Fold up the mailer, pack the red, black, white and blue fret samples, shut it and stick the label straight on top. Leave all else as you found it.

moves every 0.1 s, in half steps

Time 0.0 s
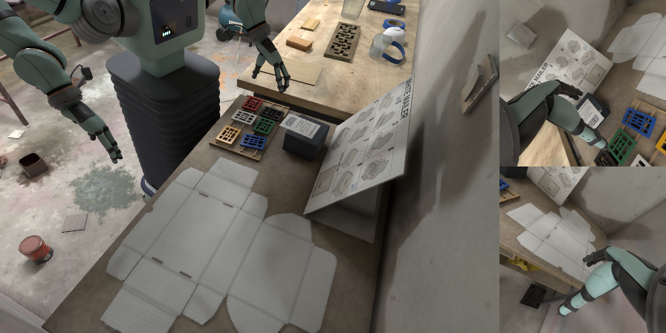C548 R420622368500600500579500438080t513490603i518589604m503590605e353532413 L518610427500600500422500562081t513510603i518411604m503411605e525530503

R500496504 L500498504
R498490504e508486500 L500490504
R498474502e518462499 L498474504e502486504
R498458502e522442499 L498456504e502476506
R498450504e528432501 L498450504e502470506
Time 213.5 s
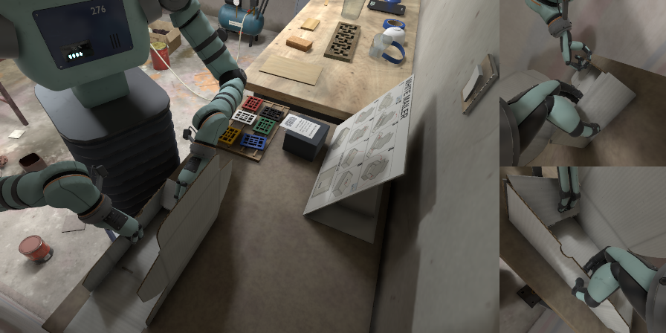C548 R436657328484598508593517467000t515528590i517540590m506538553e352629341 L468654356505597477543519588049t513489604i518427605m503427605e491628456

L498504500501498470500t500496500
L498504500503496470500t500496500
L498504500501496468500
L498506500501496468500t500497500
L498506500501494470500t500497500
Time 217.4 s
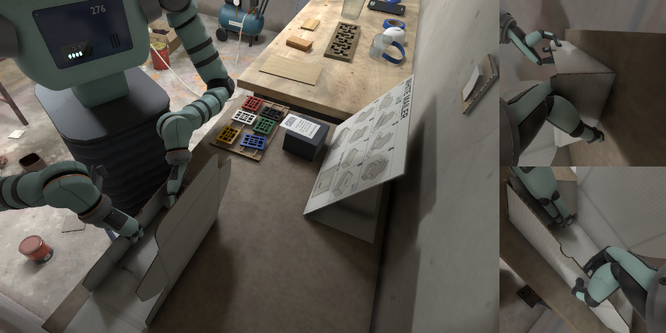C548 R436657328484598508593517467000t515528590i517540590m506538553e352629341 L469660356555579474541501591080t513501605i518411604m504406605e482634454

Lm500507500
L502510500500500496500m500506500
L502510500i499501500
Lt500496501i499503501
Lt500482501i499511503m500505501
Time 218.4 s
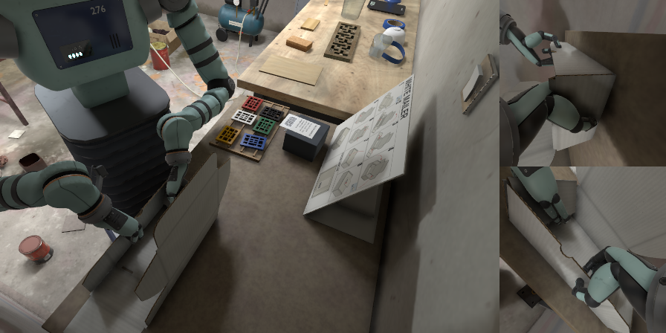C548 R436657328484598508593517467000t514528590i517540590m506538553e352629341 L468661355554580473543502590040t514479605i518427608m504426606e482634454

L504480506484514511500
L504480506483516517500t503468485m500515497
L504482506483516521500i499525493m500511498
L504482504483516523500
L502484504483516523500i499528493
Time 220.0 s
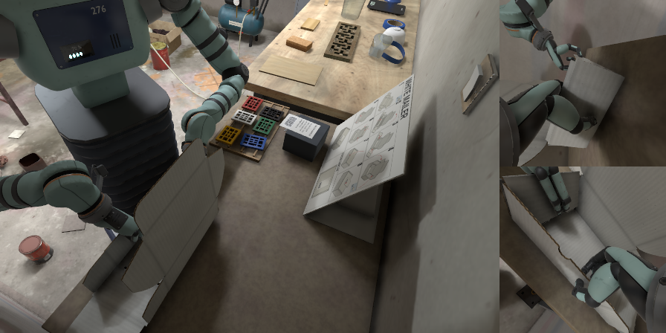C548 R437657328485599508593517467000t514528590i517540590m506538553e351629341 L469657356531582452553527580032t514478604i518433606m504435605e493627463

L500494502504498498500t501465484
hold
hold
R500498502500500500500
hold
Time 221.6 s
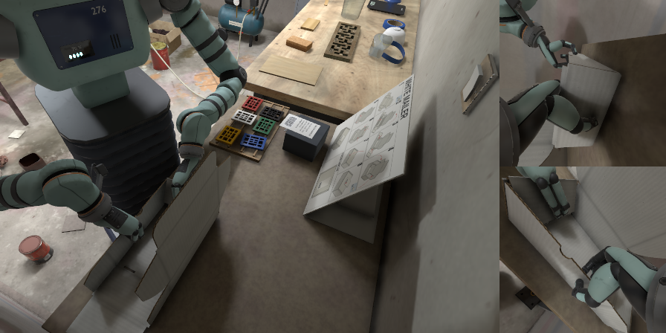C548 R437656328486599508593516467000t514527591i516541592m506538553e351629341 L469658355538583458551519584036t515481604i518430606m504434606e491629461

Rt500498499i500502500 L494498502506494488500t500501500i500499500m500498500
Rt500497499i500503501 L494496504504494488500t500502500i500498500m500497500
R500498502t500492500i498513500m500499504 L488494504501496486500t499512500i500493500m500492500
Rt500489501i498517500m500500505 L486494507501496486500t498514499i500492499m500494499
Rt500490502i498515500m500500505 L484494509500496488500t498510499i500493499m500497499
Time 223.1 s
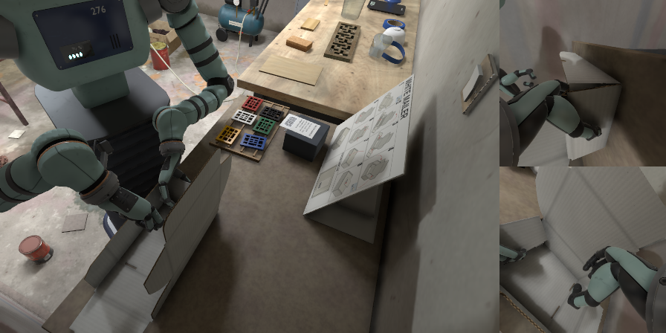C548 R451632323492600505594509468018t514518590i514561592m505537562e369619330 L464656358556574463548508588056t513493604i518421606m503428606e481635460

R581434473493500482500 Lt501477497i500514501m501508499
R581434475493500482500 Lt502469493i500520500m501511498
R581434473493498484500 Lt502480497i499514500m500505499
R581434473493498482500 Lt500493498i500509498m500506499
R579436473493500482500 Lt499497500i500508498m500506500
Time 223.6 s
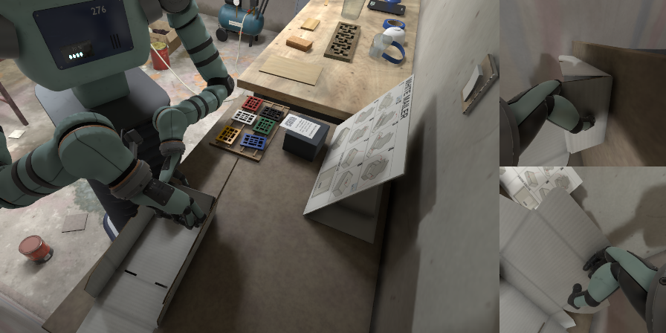C548 R474614315506600500595494470018t514518590i514561592m505537562e387607328 L464656358556574463548508588028t514475603i517432606m504437604e481635460

R579436473491500482500 Lt499500501i500505499m500505501
R577438475491498482500 Lt499501501i500503500m500502501
R561446480493498486500 Lt499501500i500501500m500500501
R542456486496500488500 Li500499500m500499500
R508466500496500490500 Lt499501500
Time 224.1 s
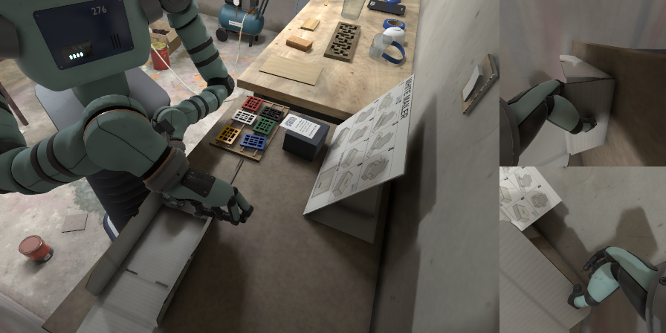C548 R495598307520598494594479472018t514518590i514561592m505537562e401594328 L464656358556574463548508588030t513480604i517434605m503440605e481635460

R474474513
R445482526498500496500 Lt500501500
R429490533 Li500499500
R435494530 Lt500501500
R451494522
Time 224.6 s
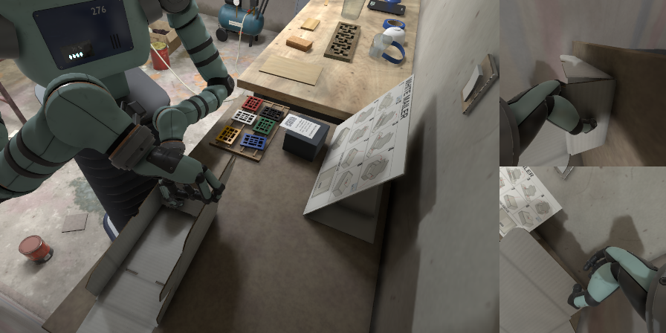C548 R482594314524597492593475472018t514518590i514561592m505537562e392601326 L464656358556574463548508587033t513481604i517432605m503439605e481635460

R472496513
hold
hold
hold
hold
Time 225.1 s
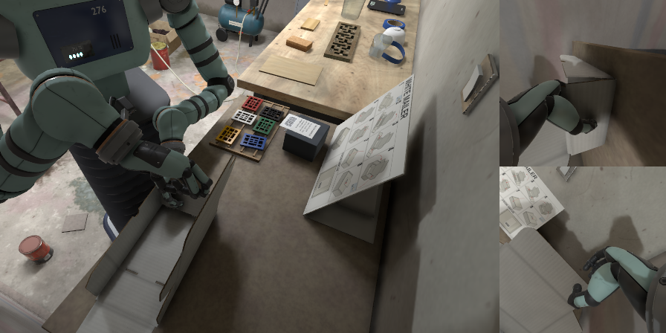C548 R479594315523597493593476472018t514518590i514561592m505537562e389602325 L464656358556574463548508587033t513481604i517432605m503439605e481635460

hold
R498496504
R496494506
R496494506
Re504504506
hold
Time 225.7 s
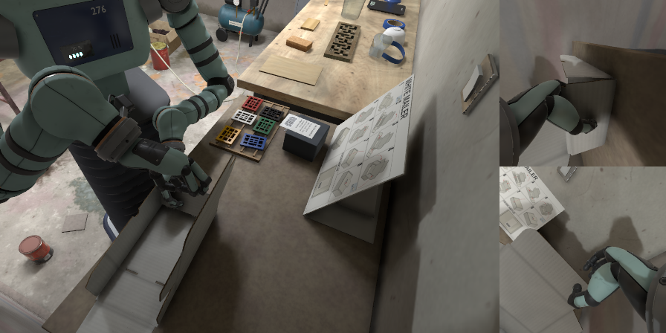C548 R479593316523597493593476472018t514518590i514561592m505537562e390602326 L464656358556574463548508587033t513481604i517432605m503439605e481635460

hold
R517504517500498500500 L492498508498492500500
R535508535500494500500 L488498512494486502500t500497500i500503500m500502500
R548510546500490500500 L492498510492494502500t501494500i500504500
R550512550500490500500 L496498506492504502500t501493499i500505500m500503499
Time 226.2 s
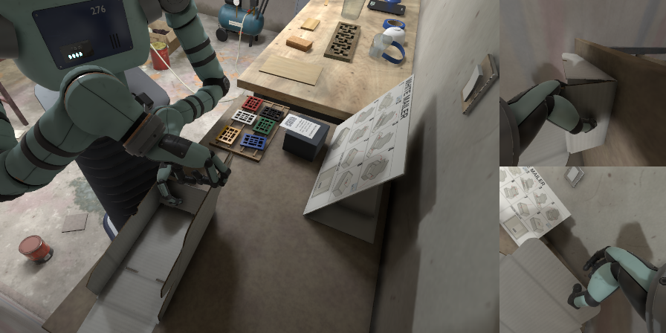C548 R487596323523597494594476477018t514518590i514561592m505537562e395602328 L462656360557573462543512589031t513480604i517433605m503439605e477637462

R540518543500492500500 L500500504492508504500t501493499m500503499
R521526529 L500500502492508502500t501492498i500505499m500505499
R501534518500498498500 L498500500i500505499
R484534511 L498502500t501493498i500505499m500505499
R470524507 Lt501492499
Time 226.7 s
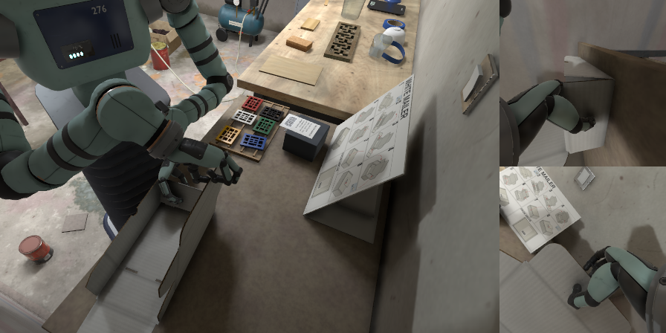C548 R489604329524597495595475480019t514518590i514561592m505537562e396606332 L462657360554572457547516587025t512477604i517436605m503442605e480636465

R462508511 Lt501491498i500505500
R455500516
R449494518 Lt502490498i500506500m501506499
R443494520m499499501 Li500505499
R437496520e464522497
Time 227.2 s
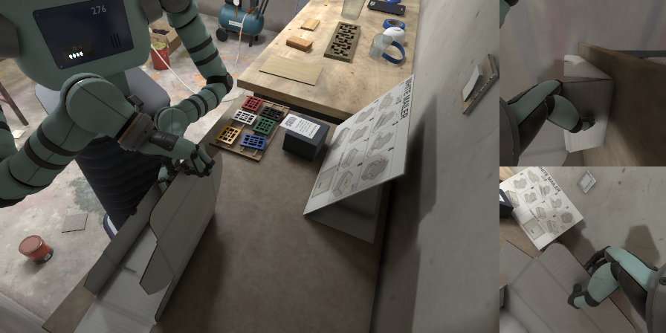C548 R476604334524597495595475480018t513518590i514561592m505537562e387612331 L462657360554572457547516587023t512476604i517438605m504443605e480636465

R431500523e460524500 Lm500505498
R429504525m500499501
R431514525
R433522525 Lt503490497i500505499m500507498
R435528524
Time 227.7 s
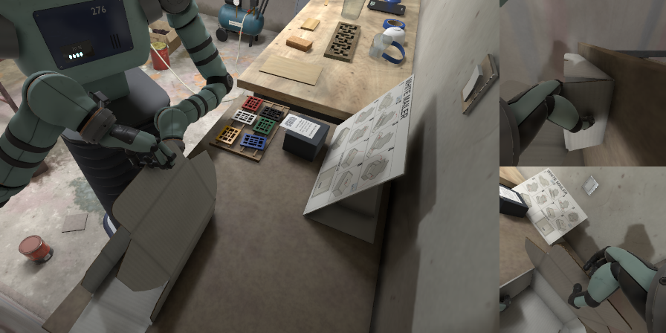C548 R458608340525597495595475480017t513518590i514561592m505536563e373619332 L462657360554572457547516587021t512475604i517439605m504443605e480636465

R435532522502500504500m501500499
R439538520502500506500e441530520
R445542520502498506500
R451542518502500506500
R459542516500500506500
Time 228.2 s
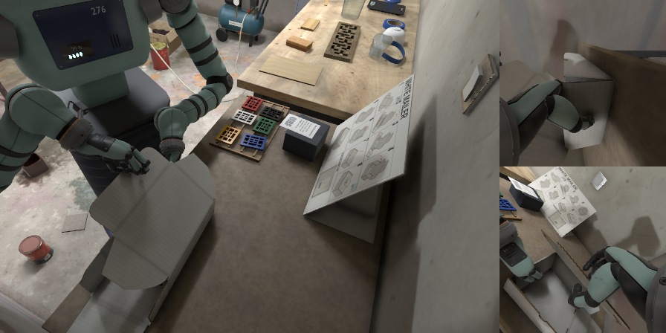C548 R443620345521598496596479480018t513518590i514561592m506536563e357627338 L462657360554572457547516587021t512475603i517439605m504443605e480636465

R465542515500500506500
R470540513502500506500
R474538511502500506500m499500499
R476534509500500506500
R484520505
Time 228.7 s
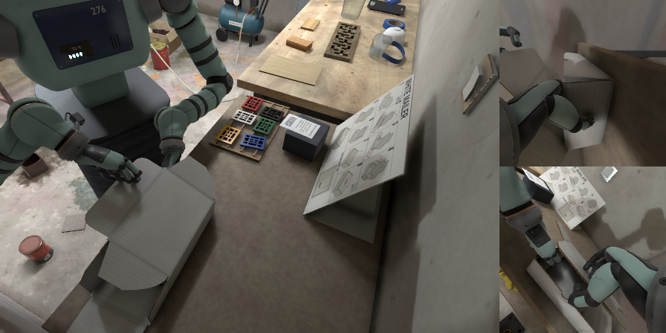C548 R435630348516599497597484480018t513518590i514562592m505536562e345631344 L462657360554572457547516587021t512474603i517439605m504443605e480636465

Ri500498499
Rm500500501 Lt504491498
R500498502
R500494502i500498500e506502504 Lt503493499i500503500m500505499
R508474500500502498500e520498493 Lt501498500i500501500m500502500
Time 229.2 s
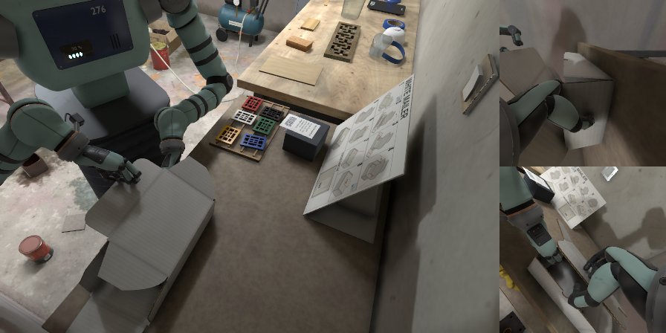C548 R435630348516599497597484480018t513518590i514561591m505536563e345631345 L462657360554572457547516587021t512475604i517439605m504443605e480636464

R518452497500504494500i500498500e537490479 Lt500500499i500499500m500499500
R526438495498504492500i500498500e549484470 L502496498500502500500t500501500i500499500m500499500
R532432493498504492500e557480466 L504494496500506500500t500502500i500498500m500498500
R538438489498502492500i499500500e557476468 L502494496t500502500i500498500m500498500
R542450486498500494500i500501500m501500500e553478474 L500494498t500506500i500494500m500493499
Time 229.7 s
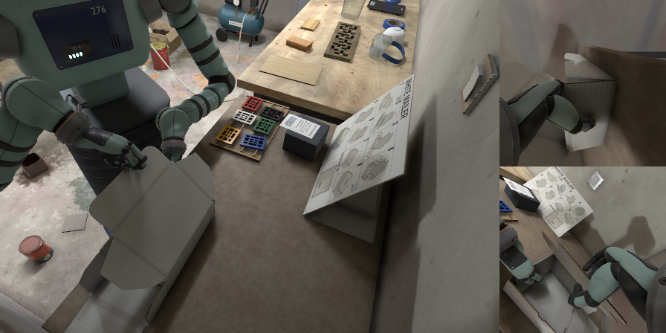C548 R444614345522597495595477477017t513518590i514560591m505536563e358626337 L462656359553572456549516586029t512479604i517436605m504440606e482635464

R536464487 L500492498500500502500t501514500i500488500m500487499
R530472491500500498500 L502494498500500506500t501515500i500487500m500489499
R528478491 L504494500504500510500t501509500i500489499m500494500
R528482491 L508494500507500514500m500499500
R526484491 L510494498507500518500
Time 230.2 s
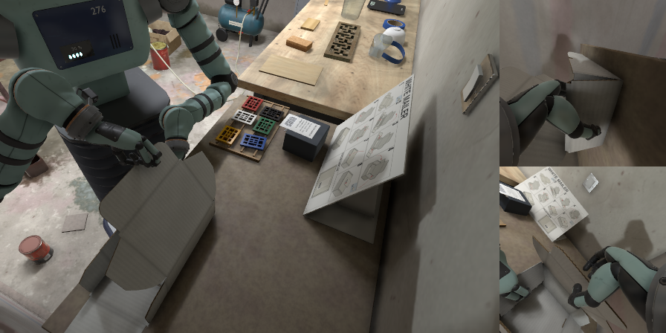C548 R453608342523597495594477477017t513518590i514560591m506536563e369621333 L464656358546578458548518586056t513492604i517420604m504428605e484634462

R526486493 L512496498507500520500i501501500m500501500
R526486493 L512496498507500520500i500505501
R526488491 L510496498507500518500i500507501
R526488491 Li500507500
R526486493 Li500506500
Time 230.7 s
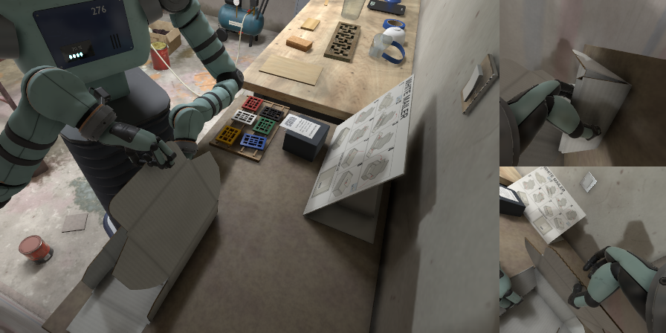C548 R461605339523597495594477477017t513518590i514560591m506536563e375617331 L466655357535586462545520587052t513492604i518426605m503429605e489631461

R520474495 Li500505500
R512458496e528478491
R504452498
R500454502 Li500502501
R500470502
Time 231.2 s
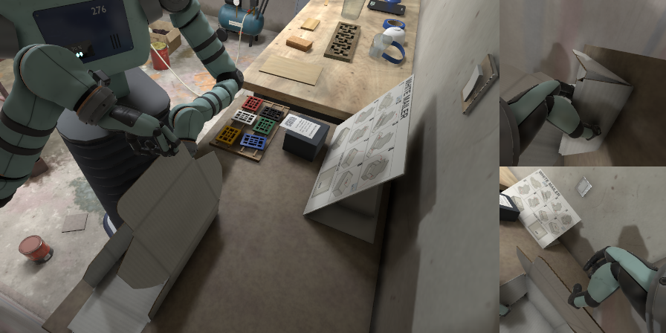C548 R463595338523597495594476477017t513518590i514560591m506536563e382611328 L466655357535586462545520587051t513492604i517428605m503429605e489631461

hold
R498496502
Li501501500
R496500502 Lt500498500i501499499m500502500
R486510511500504498500 L500492502498502496500t500491500i500503500
R479520517500506498500 L500486502496504490500m500502500
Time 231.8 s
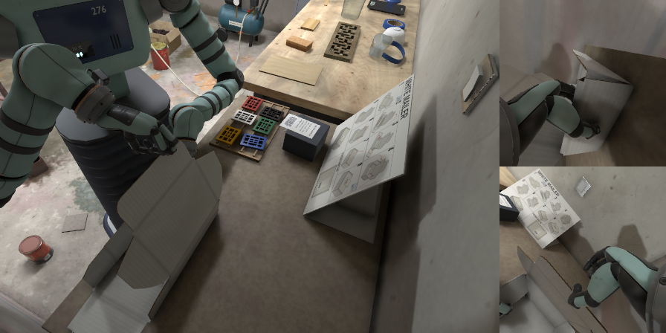C548 R462597339524597494594475475017t513518590i514560591m506536563e381611328 L466655357536585461546520586047t513489604i518429605m504431605e489630461

R483530515500506500500 L498482502493504486500t500492500i500505500m500502500
R490534508 L496480500491506484500t500493500i500506500m500503500
R498532504 L496482500491506484500t500493499i500507499m500504499
R500530502 L498484502494504488500t500491498i500507499m500504499
R488524506 L500490502498502492500t499494499m500504500
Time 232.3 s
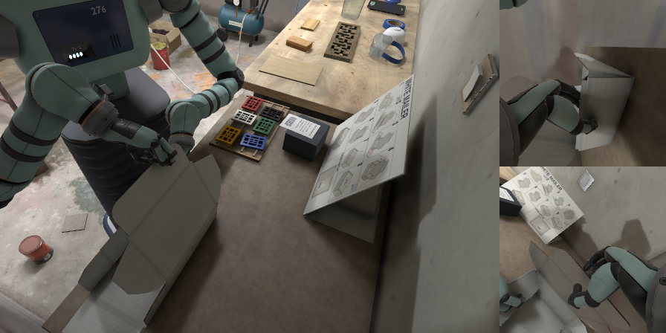C548 R460606341524597494593476473017t513518590i514560591m506536561e376617331 L466650357545577454552519583034t513482604i518435605m504435604e489630462

R474516511 Lt499498500i500503500
R468514513m499501501e476520511 Lt499500500i500502500
R468514513e476520513
R471514515m499501502
R471514515 Li500501500
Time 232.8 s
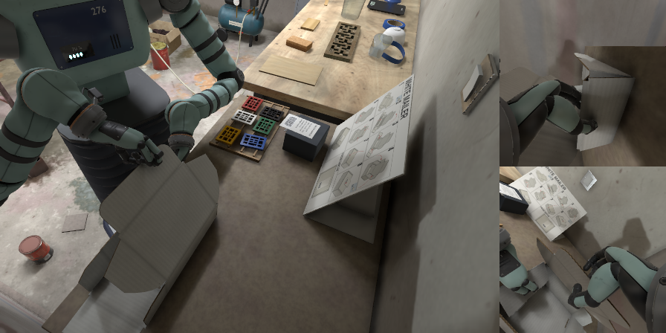C548 R452610344524597494593475473018t513518590i514560591m505537562e369622334 L466650357545576454553519583034t513483604i518435605m504437605e489630461

R470514513 Lt500499500
R472514513m500500501
R474516513 Lt499500500
R474516511 Li501500500
R474516511
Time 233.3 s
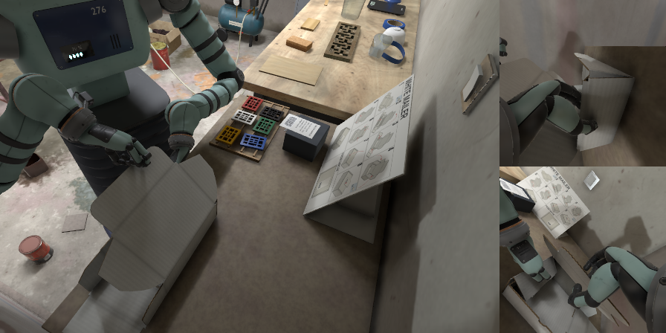C548 R445615347524597494593475473018t513518590i514560591m505537563e361626337 L466650357545576454553519583034t512483604i518435605m504438605e489630461

R478514511m501499500
R486508509
Rm500500499 Lt501500500
Li499501500
hold
R500494500t500497500i499503500
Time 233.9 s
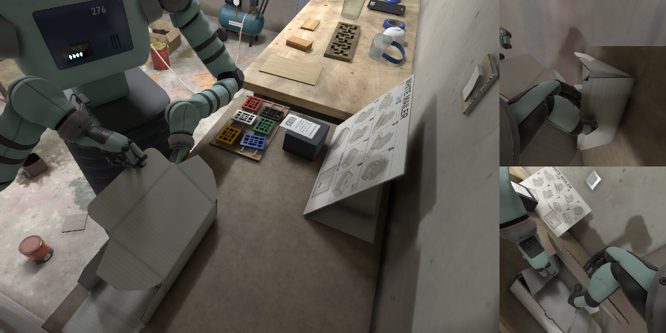C548 R442617348524597494593476473018t513518590i514561591m505537562e357628339 L466650357545576454553519583035t513483604i518435605m504438605e489630461

R510486492500502500500
R521480485500504500500i499503500
R525478483
R525478483500502500500
R524478487
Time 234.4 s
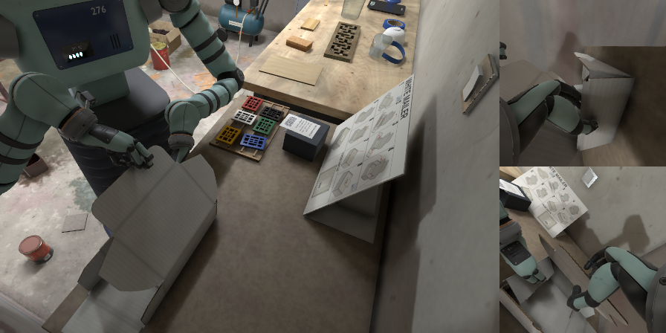C548 R448613344523597494593476471022t513515590i513564591m505537562e364624335 L466650357545576454553519583035t513483604i517435605m504438605e489630461

R522478489i500499500
R520480491
R520484493
R520484493e524494499
R516482493
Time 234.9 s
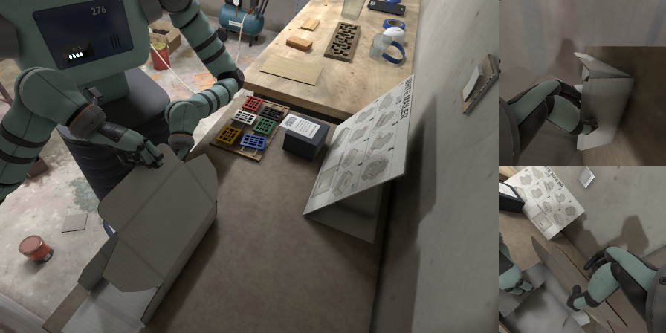C548 R454608341523597494593476471022t513515590i513563591m505537562e371621333 L466650357545576454553519583035t513483604i517435605m504438605e489630461

R506470498
R496458502
R484454505
R470458505500500502500
R448474502500500506500e475474473
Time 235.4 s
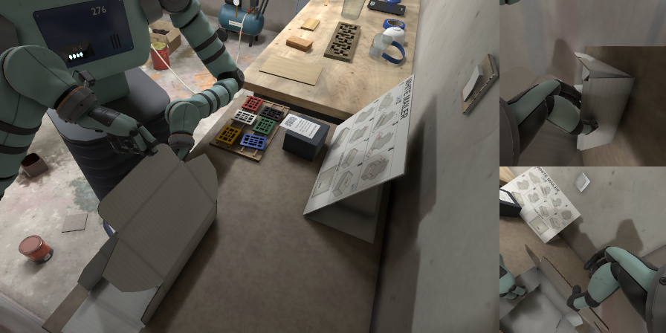C548 R451599341523597494593476471022t513515590i513563591m505537562e373614327 L466650357545576454553519583035t513483604i517435605m504438605e489630461

R428496499502502510500e447484478
R424526493505502514500e430502493
R430552489505502516500e424526513
R441576484505504516500e425548537
R455590480505504514500e432562559
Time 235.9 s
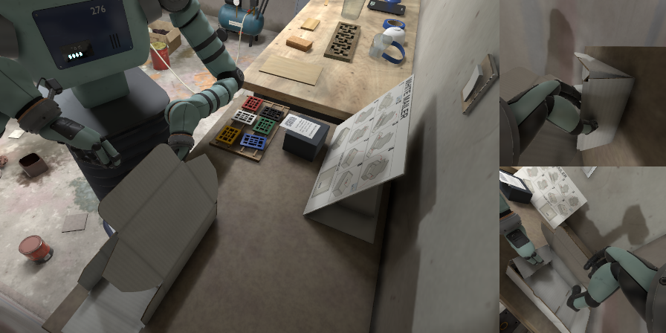C548 R433609338512599496594488468022t513515590i513563591m505537562e355618329 L466650357545576454553519583035t513483604i517435605m504438605e489630462

R477596479
R497596480498502500500
R507592480496502496500
R511590480496502496500
R509582484496500496500
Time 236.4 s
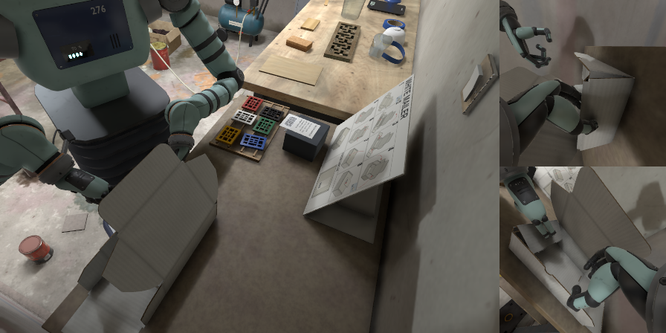C548 R431633333510599497594490467022t513515590i513563591m505537562e344633349 L466650357545576454553519583035t513483604i517435605m504438605e489630461

R508570488496500496500
R508558494
R508550498
R506544500
R504538500e499510520
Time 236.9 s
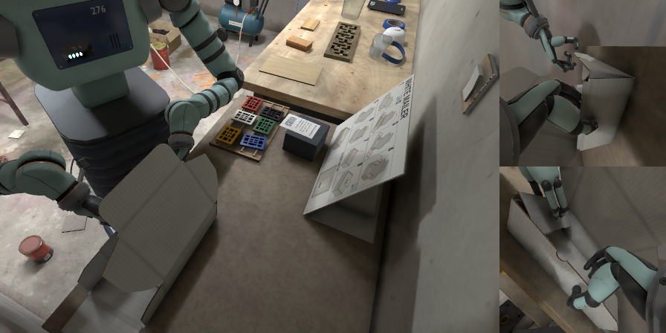C548 R433652330511599495594488467022t513515590i513563591m505537562e340636356 L466650357545576454553519583035t513483604i517435605m504438605e489630461

R502520500
R500506502
hold
hold
Rt500503500i500497500
Rt501505500i501495500
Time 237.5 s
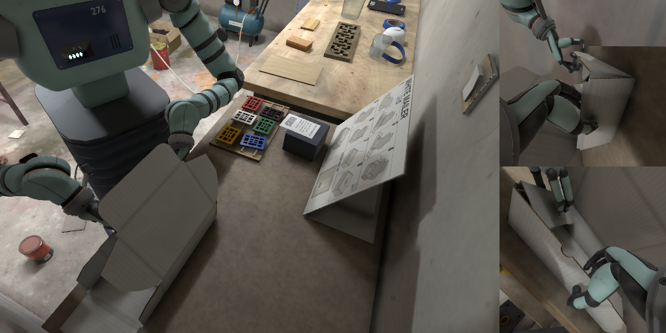C548 R434655330512599495594487467020t514516590i514562591m505537562e340637358 L466650357545576454553519583035t513483604i517435605m504438605e489630461

hold
Ri501495500
Rt500502500i500495500
Rt500502500i500495500
Rt500502500i500495500
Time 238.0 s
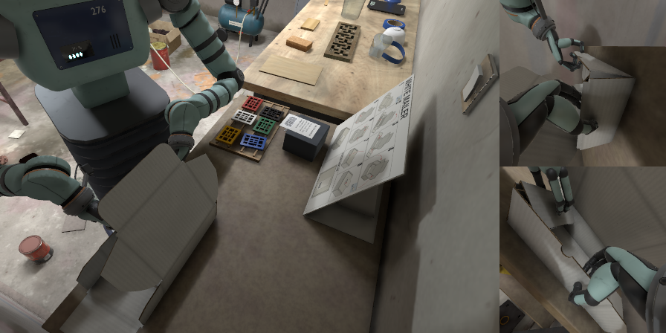C548 R434655330512599495594487467012t514521591i515555592m505537562e340637358 L466650357545576454553519583035t513483604i517435605m504438605e489630461

Rt500503500i500495500
Rt500503500i500495500
Rt500504500i500495500
Ri501495500
Rt500504500i500495500
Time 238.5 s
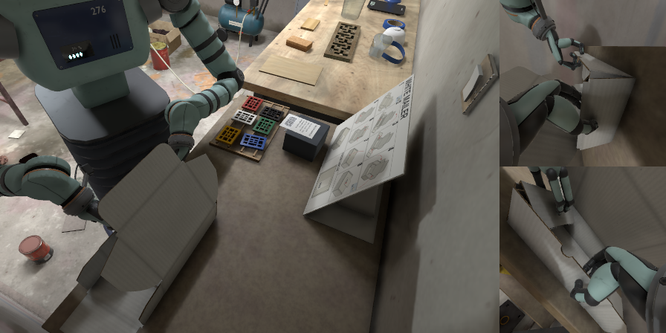C548 R434655330512599495594487467004t514526591i515548592m505537562e340637358 L466650357545576454553519583035t513483604i517435605m504438605e489630461

Ri500495500
Rt500503500i500495500
Rt500504500
Rt501502499i501498499
Rt501508495i502493494m500500498
Rt502515490i503486489m500500497
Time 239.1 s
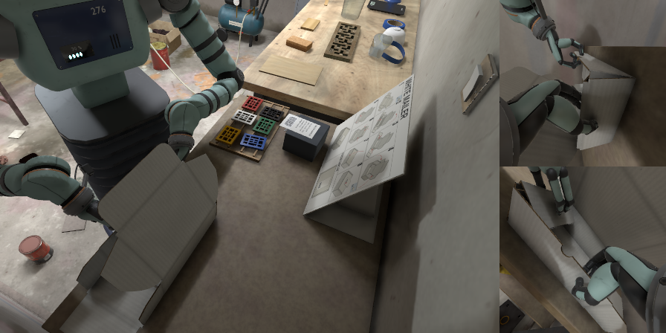C548 R434655330512599495594487467000t515529590i516542590m505537562e340637358 L466650357545576454553519583035t513483604i517435605m504438605e489630461

Rt503520486i504483485
Ri504484486m500500497
Rt503522485i504482485
Rm500500497
Rt503522485
hold
Rm500500498
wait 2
R500500502t503522484m500500498
R500504502
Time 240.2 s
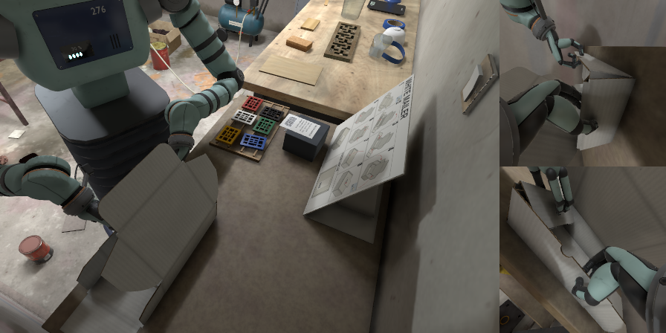C548 R434655330512599495593487467000t515530591i516541591m505539557e340637358 L466650357545576454553519583035t513483604i517435605m504438605e489630461

R502506500502500504500
R504508500504500510500
R506510498504498512500
R508512498506498512500m500500498 L500498500
R508514498506500512500 Li501500500
